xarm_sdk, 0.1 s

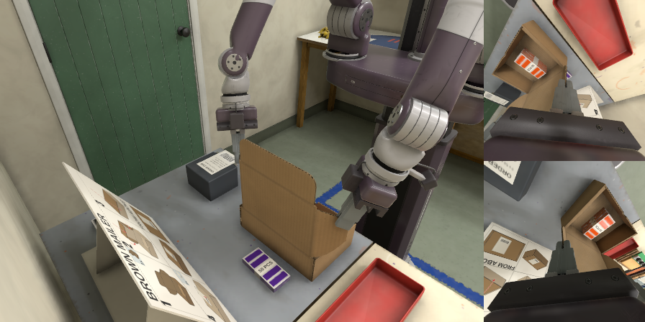R 533 -149 196, 18 26 -95, -77 64 3, 2. L 533 150 197, 18 -26 -95, 78 62 -2, 2. Base. Camera 960 357 643, -54 -62 -57, -74 67 -3
right.set_servo_cartesian([532.8, -149.4, 195.6, 178.4, 18.7, -130.0])
right.set_gripper_position(16)
left.set_servo_cartesian([532.7, 149.7, 196.6, -178.8, 18.6, 128.9])
left.set_gripper_position(17)
base.move(0.0, 0.0, 0.0)

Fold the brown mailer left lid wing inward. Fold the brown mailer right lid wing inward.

right.set_servo_cartesian([527.4, -143.5, 196.7, 178.1, 17.7, -139.1])
right.set_gripper_position(0)
left.set_servo_cartesian([527.4, 143.8, 196.7, -178.8, 18.0, 137.9])
left.set_gripper_position(0)
base.move(-0.1, 0.2, 0.0)
